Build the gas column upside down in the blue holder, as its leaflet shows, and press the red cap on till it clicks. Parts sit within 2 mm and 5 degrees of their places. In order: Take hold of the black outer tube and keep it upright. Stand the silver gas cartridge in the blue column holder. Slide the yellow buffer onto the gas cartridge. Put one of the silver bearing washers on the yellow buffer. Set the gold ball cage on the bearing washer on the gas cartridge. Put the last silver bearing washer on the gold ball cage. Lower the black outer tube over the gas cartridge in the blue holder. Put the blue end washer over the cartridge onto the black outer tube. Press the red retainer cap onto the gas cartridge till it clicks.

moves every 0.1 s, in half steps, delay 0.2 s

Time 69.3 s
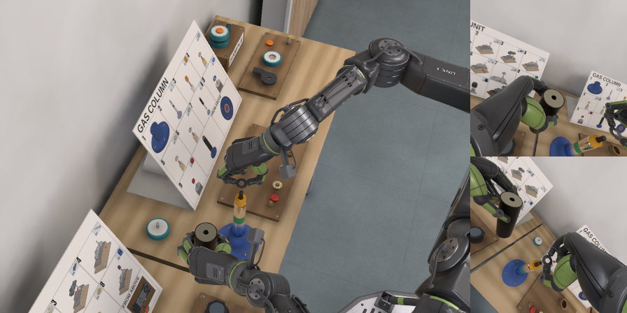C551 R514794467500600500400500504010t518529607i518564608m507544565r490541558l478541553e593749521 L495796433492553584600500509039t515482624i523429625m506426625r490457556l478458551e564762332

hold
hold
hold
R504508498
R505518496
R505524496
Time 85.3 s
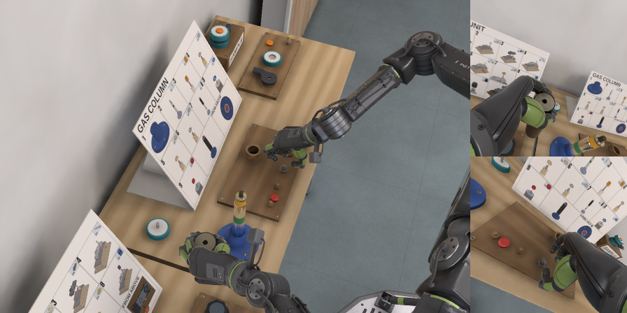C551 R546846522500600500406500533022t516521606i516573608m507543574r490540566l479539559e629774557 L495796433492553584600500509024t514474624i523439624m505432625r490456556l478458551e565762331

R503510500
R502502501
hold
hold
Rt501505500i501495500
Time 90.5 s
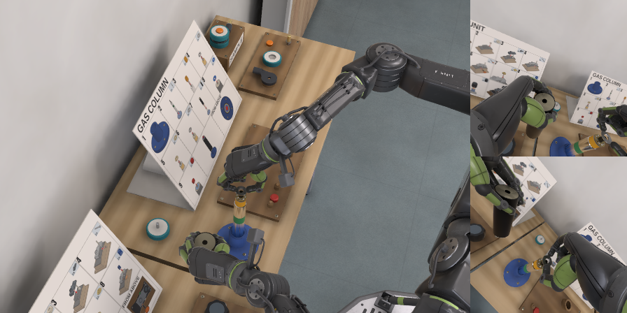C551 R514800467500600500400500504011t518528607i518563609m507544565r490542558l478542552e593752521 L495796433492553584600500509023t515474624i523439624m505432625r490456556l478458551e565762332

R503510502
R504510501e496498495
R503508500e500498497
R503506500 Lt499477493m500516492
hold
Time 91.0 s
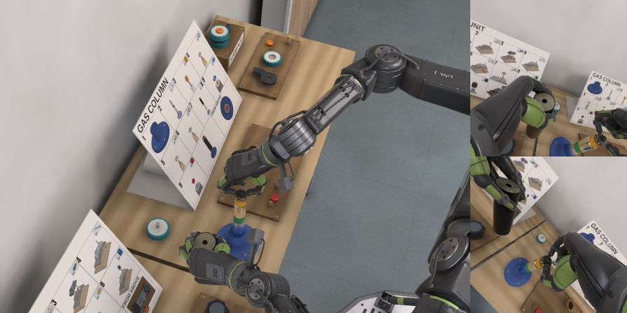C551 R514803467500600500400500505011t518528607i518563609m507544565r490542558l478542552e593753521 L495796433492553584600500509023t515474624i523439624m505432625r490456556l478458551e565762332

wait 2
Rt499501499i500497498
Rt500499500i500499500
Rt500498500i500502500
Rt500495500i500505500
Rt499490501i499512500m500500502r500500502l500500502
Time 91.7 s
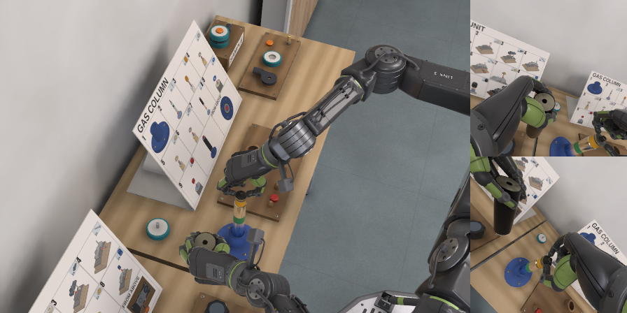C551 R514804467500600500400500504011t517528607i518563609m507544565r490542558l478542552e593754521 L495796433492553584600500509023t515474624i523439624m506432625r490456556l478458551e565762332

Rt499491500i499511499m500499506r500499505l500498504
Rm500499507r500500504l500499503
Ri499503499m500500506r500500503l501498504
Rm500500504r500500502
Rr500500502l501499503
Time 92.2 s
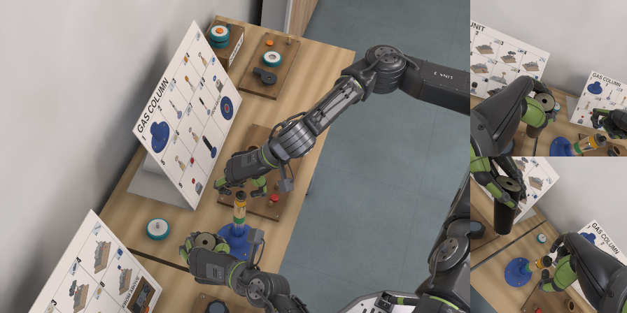C551 R514804467500600500400500504026t517518607i517575608m507543570r490541562l478540555e593754521 L495796433492553584600500509023t515474624i523439624m506432625r490456556l478458551e565762332

Rr500500502
Rr500500502l500500502 L504494501
R503492502 L504488501
R504484501r500499501 L504480501
R508478509500498500500m500500501 L506464505
R514474525500494500500 L511444513499502502500
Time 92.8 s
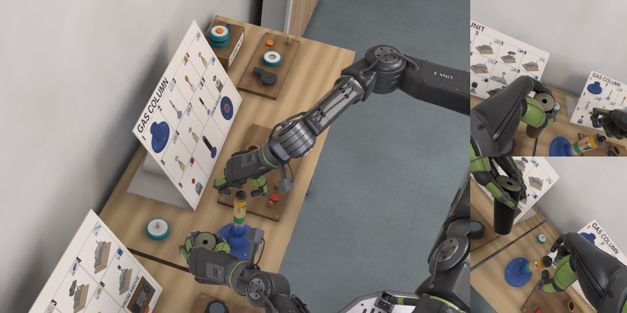C551 R514804467500600500400500504027t517517607i516576608m507543574r490541565l478539559e593754521 L495796433492553584600500509023t515474624i523439624m506432625r490456556l478458551e565762331

R523488547500490500500 L518430526496502502500
R532514565500486500500 L525424541496502502500
R536536576498484499500 L531422555496502502500
R536544579498482499500e548526567 L536420566495502504500e453532550
R536546579500482500500e551522562 L538424573493504502500e443530565
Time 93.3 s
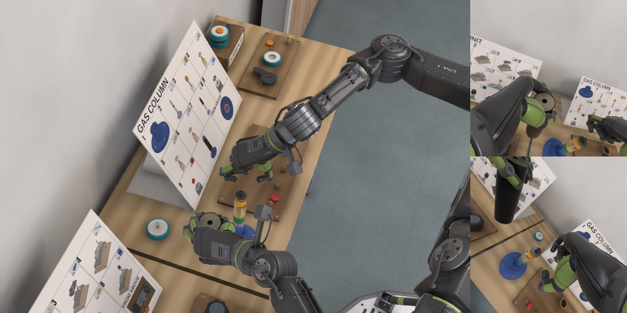C551 R518802476500600501400500497027t517517607i516576608m507543574r490540566l478539560e598754531 L498781438492554584600501508023t515474624i523439624m506432625r490456556l478458551e562762333

R538546580500482500500e555524557 L542432578493504502500e435526582
R538550580498482499500e555528553 L547444581495504504500e437522593
R538546580498482499500 L549454583495502504500e441514601
R538546580500482500500 L541474572495502504500e456510587
R536546579500482500500 L531492555496502502500e472506562
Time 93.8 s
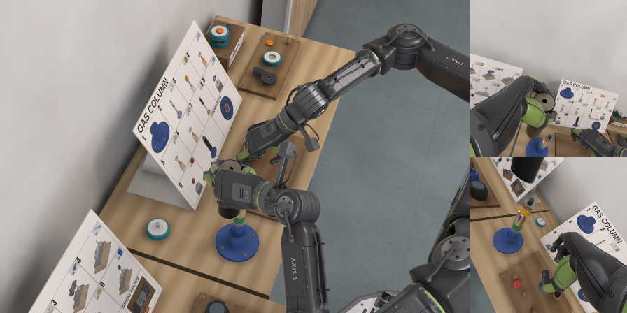C551 R528815498500600500402500480027t517517607i516576608m507543574r490540566l478539560e613761549 L508763458493559581600504505023t515474624i523439624m506432625r490456556l478458551e547770353

R536546579500482500500 L519506531
R538546577500482500500 L508510509
R536544576500482500500 L504510498
R536546573500482500500
R532546571500484500500
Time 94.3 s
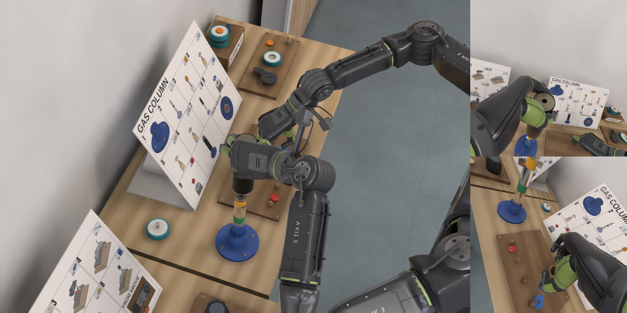C551 R538829520500600500407500464027t517517607i516576608m507543574r490540566l478539560e629767558 L515762471493561579600505504023t515474624i523439624m506432625r490456556l478458551e540772367

R532548565500486500500
R525544551500488500500
R515540531500492500500 L503496500
R508528513
R505520504e495504496
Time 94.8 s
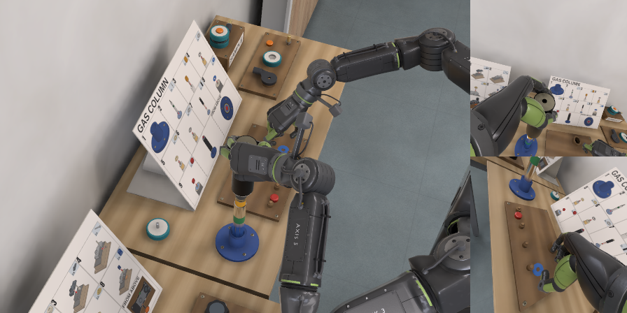C551 R546842539500600500413500451027t517517607i516576608m507543574r490540566l478539560e638774561 L515763471494561579600506504023t515474624i523439624m506432625r490456556l478458551e540772367

R503510500
hold
hold
hold
hold
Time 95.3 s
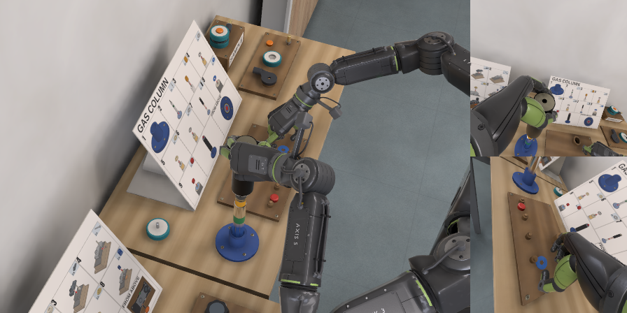C551 R546847541500600500413500450027t517517607i516576608m507543574r490540566l478539560e637776560 L515763471494561579600505504023t515474624i523439624m506432625r490456556l478458551e540772367

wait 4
R501498498
L502496497
R501498498
hold
hold
hold
L501502498
L500508497
L501512496
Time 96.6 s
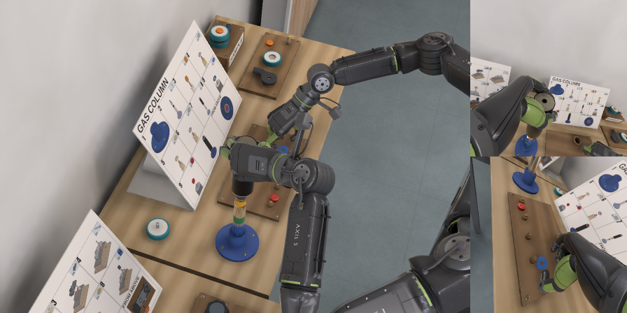C551 R546847540500600500413500450027t517517607i516576608m507543574r490540566l478539560e637776560 L515763471494561579600505504023t515474624i523439624m506432625r490456556l478458551e540772366

L501512496
L502514497
L503520500
L503524500
L501524498
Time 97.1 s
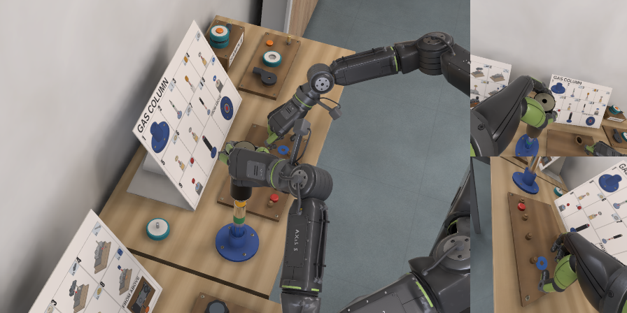C551 R546847540500600500414500450027t517517607i516576608m507543574r490540566l478539560e637776560 L514767470494561579600506504023t515474624i523439624m506432625r490456556l478458551e542774365

L501526498499500502500
L503528500
L503528500
L503532500498500499500
L501542498
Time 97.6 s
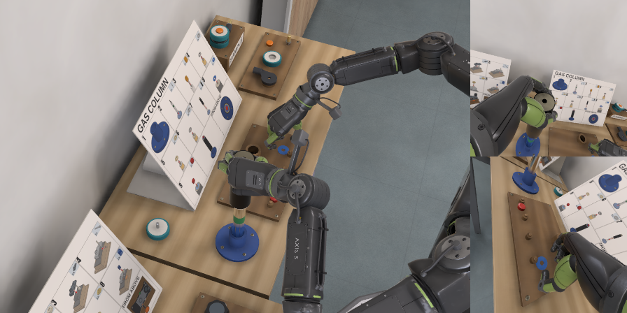C551 R546847540500600500414500450027t517517607i516576608m507543574r490540566l478539560e637776560 L514776470493561579600506504023t515474624i523439624m506432625r490456556l478458551e544778363

L503552500e513518489
L503564500e515522489
L501570498e519528491
L501568498e518528493
R501498498 L503556500e514522498
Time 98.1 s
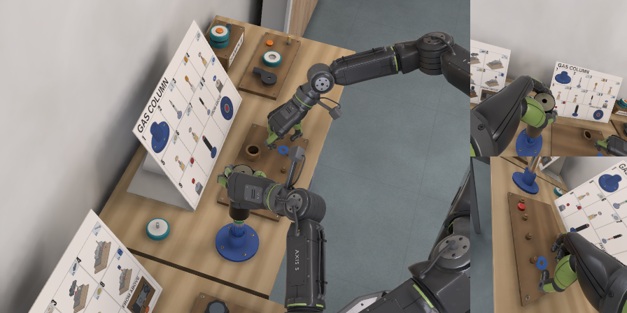C551 R546847540500600500413500450027t517517607i516576608m507543574r490540566l478539560e637776560 L514790470494562579600506504023t515474624i523439624m506432625r490456556l478458551e547783360

R501504498 L503540500e511518498
R503514500 L503526500e508514499
R503524500 L503518500e504508501
R502526501 L502512497e503504500
R503522500 L502510497e503504500
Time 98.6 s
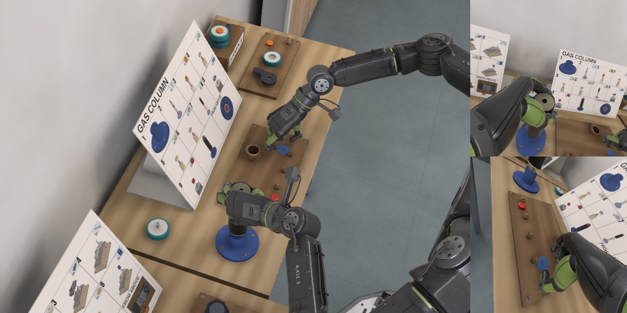C551 R546849540500600500414500450027t517517607i516576608m507543574r490540566l478539560e637777559 L514804470494561579600505504023t515474624i523439624m506432625r490456556l478458551e551789359

R501512498 L501510498e502506501
R501504498 L503504500e500504503
Le499500502
Rt500501500
Rt499501500
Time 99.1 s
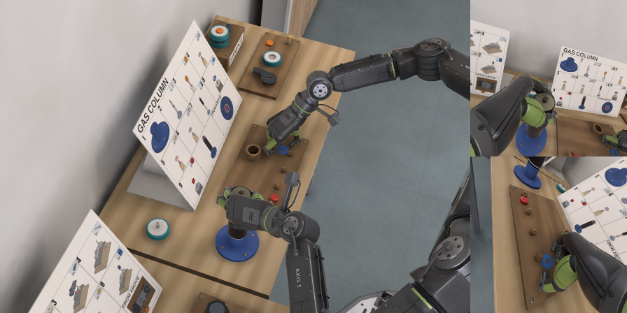C551 R546854540500600500413500450027t517518607i516576607m507543574r490540566l478539560e636780558 L514808470494561579600506504023t515474624i523439624m506432625r490456556l478458550e552791358

Rt500506500i500496501 L500502500t498483495i500504499m499513494
Lt499494499i500501500m500504499
Ri501496501 Lt500501500i500499500m500499500
Ri501495501 Lt500503500i500497500m500497500
Lt499504500i500495500m500495500
Ri500495501 Lt499516500i501479501m500483499r500502504l501502503
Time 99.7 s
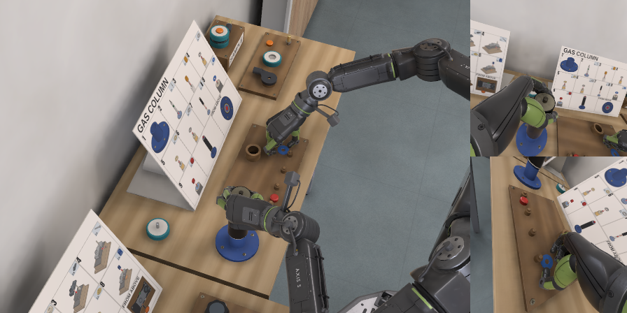C551 R546854540499600500413499450020t516523607i517572607m507543574r490540566l478539560e636780558 L514808470494562579600506504025t516475624i524438624m506431626r490456555l478458550e552790359

Rt501503500i500495500 Lt499525499i500474501m500477499r500501503l501503504
Ri500495500 Lt500518500m500483500r500501505l500501504
Rt501504500i501495501 Lt500508500i499489500m500493500r500501503l500501503
Rt500500499i500499500 Lr500503504
Rt500502499i500497499m500500498r500500498l501500498 Lr500502504l500500502
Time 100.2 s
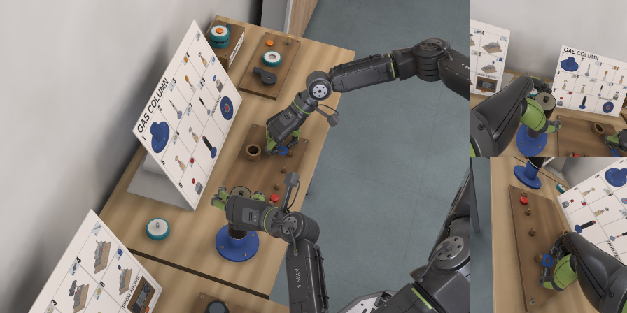C551 R546854540499600500413499450015t517525607i517566607m507543574r490540566l478539560e636780558 L514808470494562578600506504071t515498624i524413625m506409625r490458559l478460554e552791359

Rt500503498i500497498m500500497r500500497 Lt500499500r500501505l501500502
Rt501504499i501496499l501500497 L503496500r500500503
R504494501m500500497r500500497l501500497 L503492492r500500503l501500502
R503482500t500503499m500500497r500500497 L503484482l500500502
R501468496m500500497l500500498 L505472466
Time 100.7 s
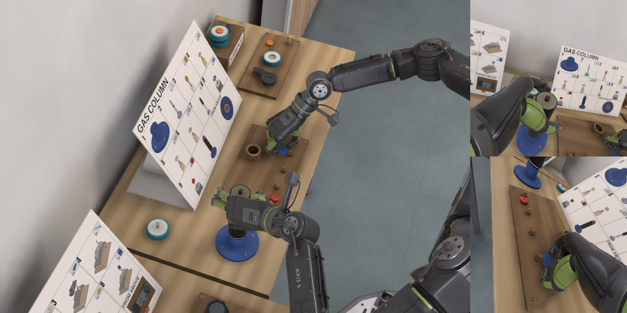C551 R546854540500600500413500450015t517525607i517567607m507543572r490540563l479539557e636780558 L514808470494562578600506504073t515497624i524409625m506409625r490460565l479461557e552791358

R499456492t499502499i500496499m500500497r500501497l500501498 L508462452
R495450479500504500500t500501499r500501498 L514454436502500501500r500500499
R488446466500508500500m500501499 L522452427503498500500
R481444451500512500500r500501500 L523454418504498498500
R473440438500514500500r500501501l500500501 L517460416507498498500
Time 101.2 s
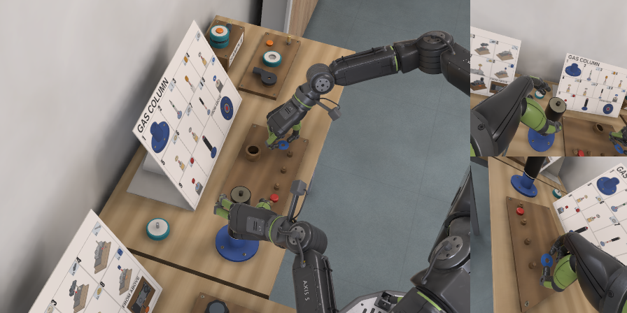C551 R545844537500600500412500452014t517525607i517566608m507543567r490541559l479540554e637776560 L516799457493561579600506504073t515497624i524409625m506409625r490460567l478461559e555782347

R470440429500516500500e464464491 L481476424508498496500
R470440426500516500500e456466485 L443496436508498496500
R467440426500518500500e453468480 L421510452508496496500
R467442424500518500500 L419516468507496498500
R468440425500518500500 L435514480504498498500
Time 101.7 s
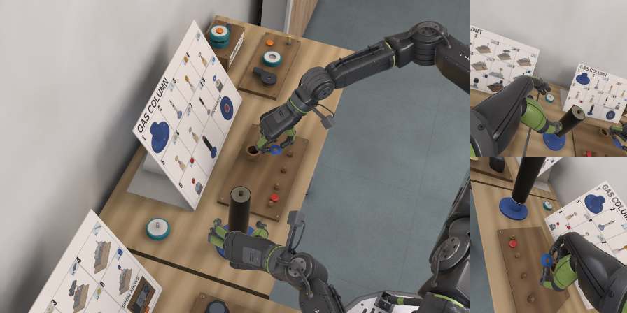C551 R537828519500600500407500464015t517525607i517566608m507544567r490542560l479540555e629767558 L510793437493556582600502507073t515497624i524409625m506409625r490460566l478461559e566758330

R470438426500518500500 L455508487503498500500
R473438426500516500500 L473504493
R471440424500516500500 L484502498
R468440425500518503500e443462449 L493500500500500500500
R468438425500518503500
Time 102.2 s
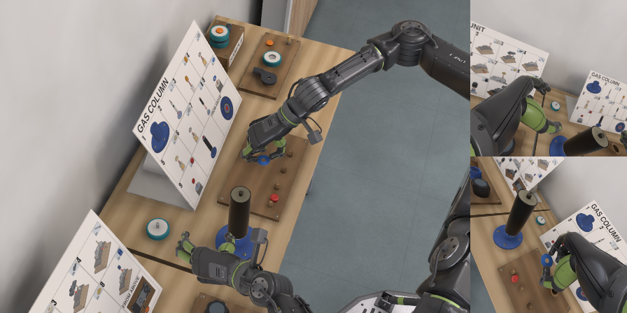C551 R528812498500600500402500480015t517525607i517566608m507544567r490542560l479540555e614759550 L496796433492553584600501509073t515497624i523409625m506409625r490460566l478461559e565761331

R471438424500516500500
R470440426500516500500
R474448431500516500500
R476454438500514500500
R481472451500512503500
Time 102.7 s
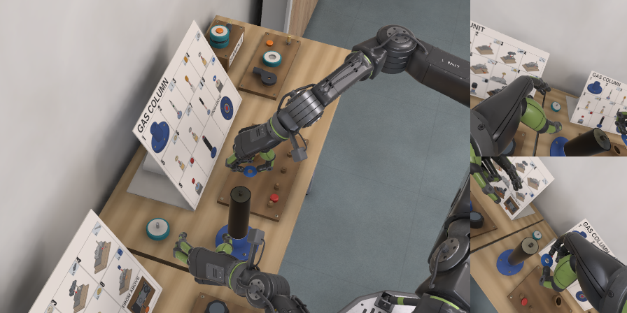C551 R518796477500600500400500496015t517525607i517566608m507544567r490542560l479540555e600750533 L495796433492553584600500509073t515497624i524409625m506409625r490460566l478461559e565762331

R488492466500508503500
R496504485
R501508498
R503506502
hold
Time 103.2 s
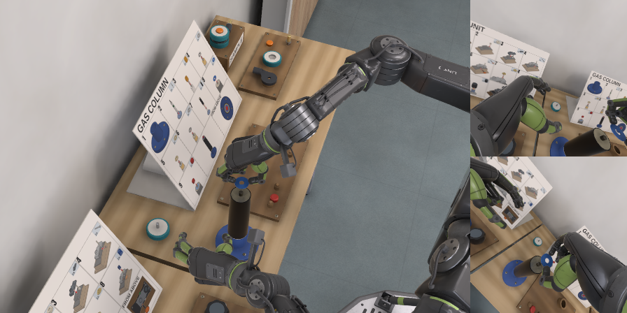C551 R514792467500600500400500504015t517525607i517566608m507544567r490542560l479540555e593747521 L495796433492553584600500509073t515497624i523409625m506409625r490460566l478461559e564762332

R503498500
hold
hold
hold
hold
hold
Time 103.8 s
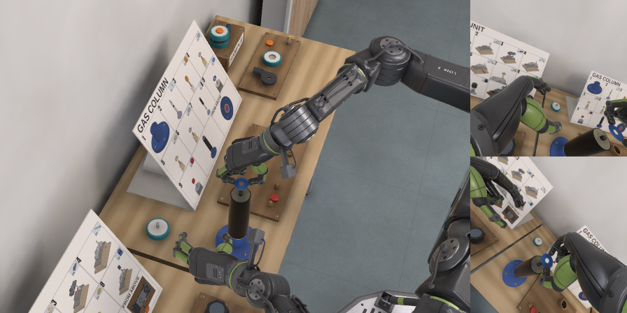C551 R514793467500600500400500504015t517525607i517566608m507544567r490542560l479540555e593747521 L495796433492553584600500509073t515497624i523409625m506409625r490460566l478461559e565762331

hold
R503498502
R505498504e500492500
hold
L503498502
hold
R503498500 L504496501
R503506500
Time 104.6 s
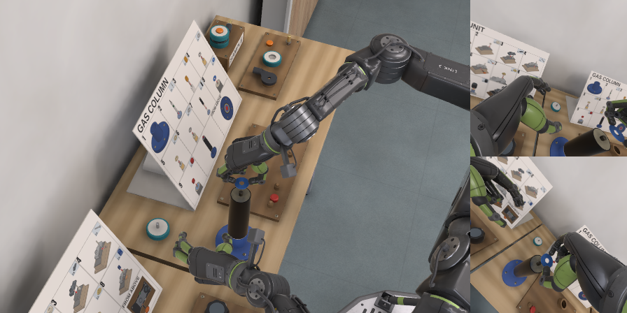C551 R514793467500600500400500504015t517525607i517566608m507544567r490542560l479540555e594746521 L495796433492553584600500509073t515497624i523409625m506409625r490460566l478461559e564762332

R503516502
R503518502
R503518502
R504518501
R504516501
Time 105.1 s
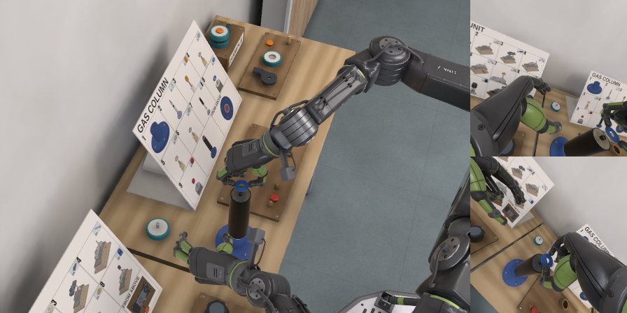C551 R514796467500600500400500504015t517525607i517566608m507544567r490542560l479540555e594748522 L495796433492553584600500509073t515497624i524409625m506409625r490460566l478461559e564761332

R503512500
R502510501
R502508501
R504508501
R504508501
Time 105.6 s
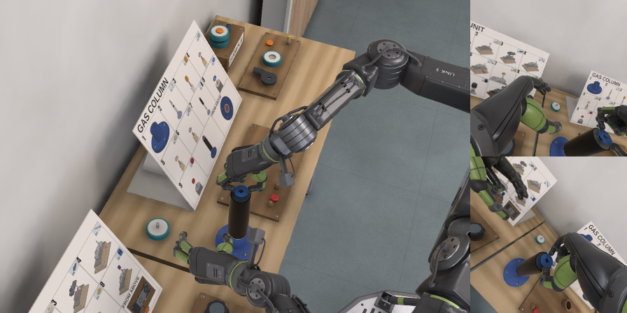C551 R514801467500600500400500504015t517525607i517566608m507544567r490542560l479540555e593751522 L495796433492553584600500509073t515497624i524409625m506409625r490460566l478461559e564761332

R502508501
R502504501
hold
hold
Ri501497498m500500501
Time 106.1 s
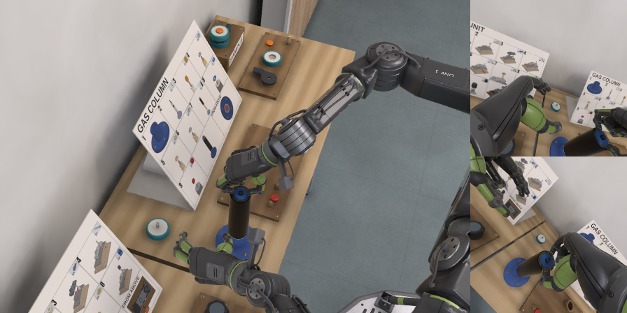C551 R514803467500600500400500504015t517525607i517566608m507544567r490542560l479540555e593752522 L495796433492553584600500509073t515497624i524409625m506409625r490460566l478461559e564761332

Rt500501500i501498499
Rt500499500i500501500m500500499
Rt500497500i500502500m500500499
Rt499495500i499505500
hold
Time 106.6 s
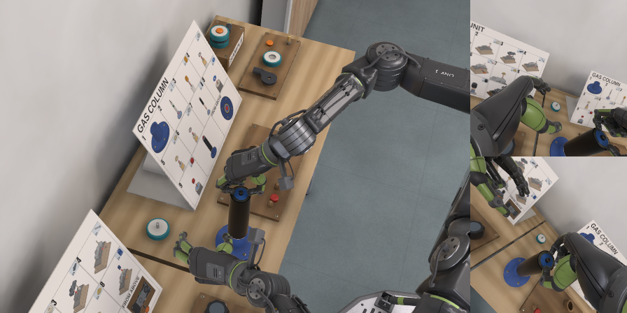C551 R514803467500600500400500504015t517525607i518566608m507544568r490542560l479540555e593752522 L495796433492553584600500509073t515497624i523409625m506409625r490460566l478461559e564762332

Rt500498500
Rt500501500
Rt500501500
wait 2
R504492501
R504482501i499501501
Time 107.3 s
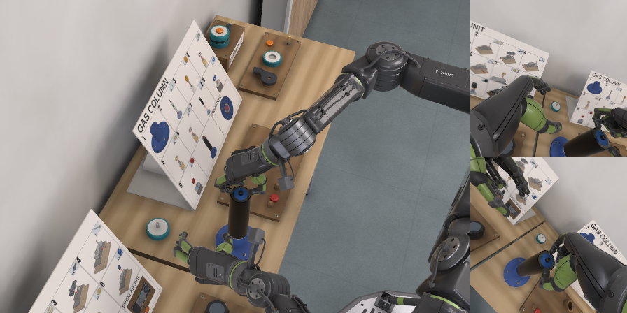C551 R514803467500600500400500504021t516521607i517571608m507544567r490542560l479540555e593752522 L495796433492553584600500509073t515497624i523409625m506409625r490460566l478461559e564762332

R510476510500502500500m500500502r500500502l500500501
R521474525i500501500m500499505l500499502
R537492544500504500500i500500499l501499503
R549524561500506500500m500500504r500500502e532508558
R552552565500506500500m500500503r500500502l500500502e537520562
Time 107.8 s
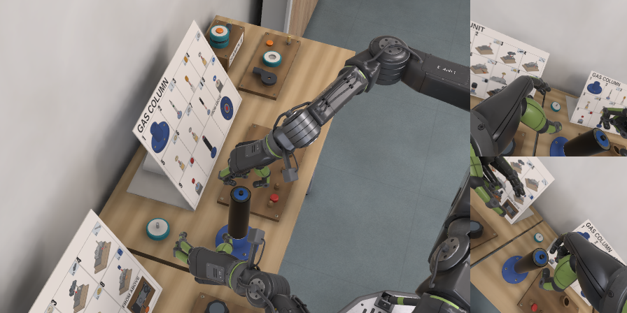C551 R517799471500600500400500505021t516521607i517572608m507544570r490542562l478540556e595750525 L495796433492553584600500509073t515497624i524409625m506409625r490460566l478461559e564761332

R547566561500506500500t500501499l500500502e537532552
R544574555498506499500r500500502e534542542
R541582550498506499500r500499501e534544538
R537586544500506500500r500499501e532544531
R535584540500506500500r500499501
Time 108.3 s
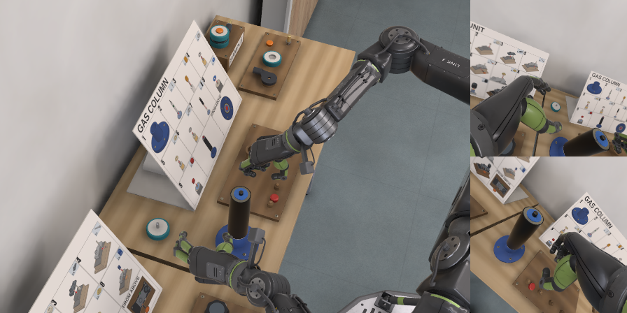C551 R530816487500600500401500511020t516522606i517572608m507543574r490541565l479539559e605757540 L495796433492553584600500509073t515497624i523409625m506409625r490460566l478461559e564761332

R532582538500506500500
R528578533
R521566525500502500500
R513552517
R507536508500502500500e501514496
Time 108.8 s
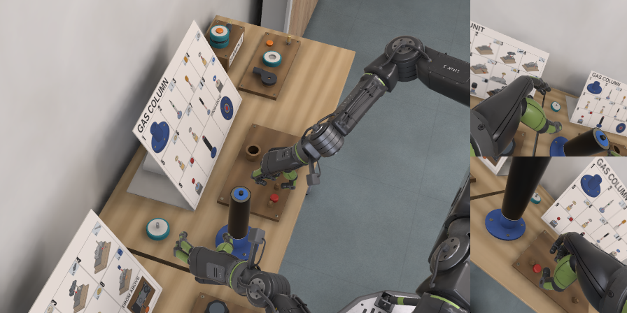C551 R538839498500600500401500516020t516522606i517572608m507543574r490540566l479539559e614770547 L495796433492553584600500509073t515497624i524409625m506409625r490460566l478461559e565762331

R503522502e496506495
R503508500
hold
R502498501
hold
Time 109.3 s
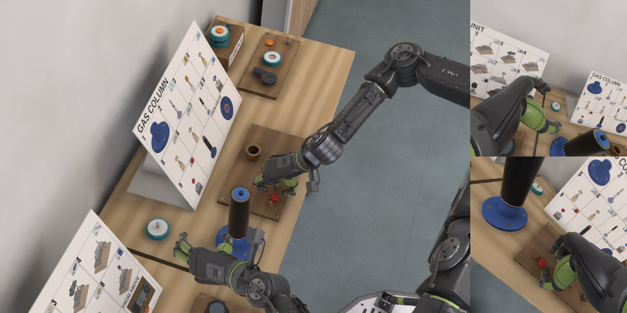C551 R539847499500600500401500517020t516522606i517572608m507543574r490540566l479539559e615774547 L495796433492553584600500509073t515497624i523409625m506409625r490460566l478461559e564762331

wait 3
R503504500
R503512500
R503520500
R501524498
R501518498
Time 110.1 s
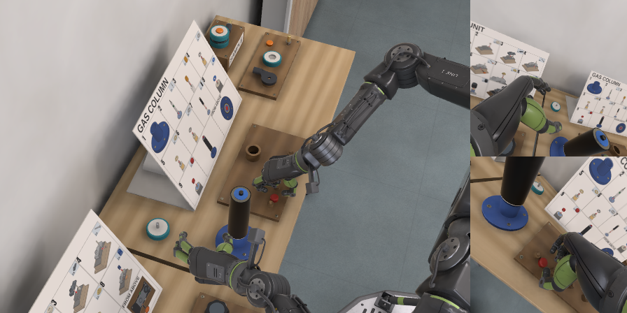C551 R539848499500600500401500517020t516522606i517572608m507543574r490540566l479539559e615775546 L495796433492553584600500509073t515497624i523409625m506409625r490460566l478461559e564762331

R503510500
R503504500
hold
hold
Rt501505500i501495500
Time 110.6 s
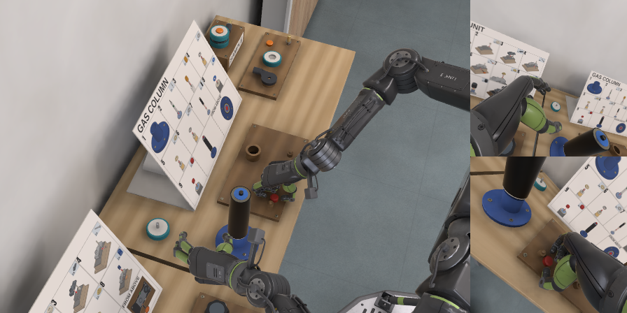C551 R539853498500600500401500517020t516522606i517572608m507543574r490540566l479539559e615778545 L495796433492553584600500509073t515497624i524409625m506409625r490460566l478461559e564762332

hold
Ri501495500
Ri500495500
Ri500495500
Rt500501500i500495500
Rt500503500i501495500
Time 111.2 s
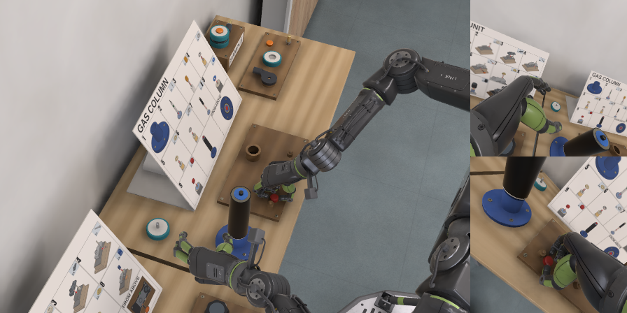C551 R539853498500600500401500517012t517527606i518566608m507543574r490540566l479539559e615778545 L495796433492553584600500509073t515497624i524409625m506409625r490460566l478461559e564762332

Ri500499500
Rt500501500i500498499
Rt501503498i501496497m500500497r500500498l500500498
R503496502t500505498i501494497r500500497l501500497
R503488502t500505498m500500497
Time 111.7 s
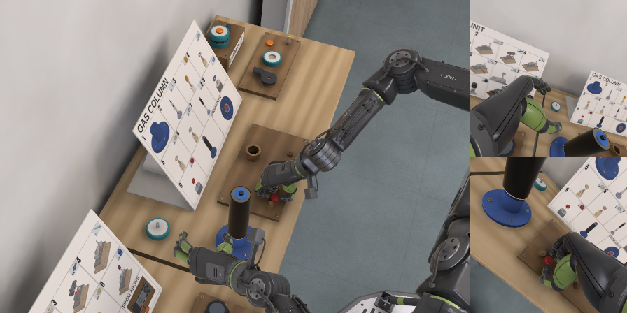C551 R539853498500600500401500517009t517529607i518562608m507543574r490540566l479539559e615778545 L495796433492553584600500509073t515497624i524409625m506409625r490460566l478461559e564762332

R502478501t500505498i501493497m500500497r500500497l501501497
R501466498m500500497r500500497
R500454497m500500497l500500498
R496442492500498500500m500500497r500500497l500500498e487466501
R489434485e482458497
